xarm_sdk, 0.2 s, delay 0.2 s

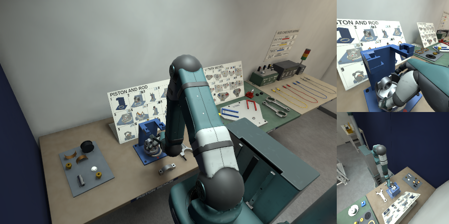R -20 -473 90, 38 -54 -75, -82 -57 -1, 50, tips 14 2 125, 15 88 125, 6 45 63. Base. Camera 349 140 856, -47 -64 -61, -85 52 10
arm.set_servo_cartesian([-19.8, -473.4, 90.5, -179.1, -41.1, -55.9])
arm.set_gripper_position(442)
arm.move_thumb(14.3, 1.5, 124.5)
arm.move_index(14.6, 88.5, 125.2)
arm.move_middle(6.4, 44.5, 63.2)
base.move(0.0, 0.0, 0.0)

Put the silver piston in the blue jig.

arm.set_servo_cartesian([-35.0, -478.2, 90.1, -179.8, -40.7, -56.3])
arm.set_gripper_position(305)
arm.move_thumb(16.4, 28.8, 123.3)
arm.move_index(17.1, 59.8, 122.1)
arm.move_middle(6.4, 44.6, 63.2)
base.move(-0.2, 0.0, 0.0)
